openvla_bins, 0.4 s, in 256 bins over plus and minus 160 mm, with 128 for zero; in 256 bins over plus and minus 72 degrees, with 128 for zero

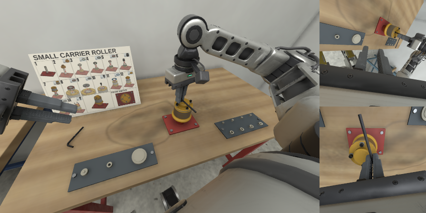R 75 -29 400, 0 71 70, -86 36 -36, 4. L -211 16 243, 63 28 73, 63 -73 -26, 23. Base. Camera 421, 0 -71 -70

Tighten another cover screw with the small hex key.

130 127 132 128 88 89 0 128 128 128 128 128 128 52 128 128 128
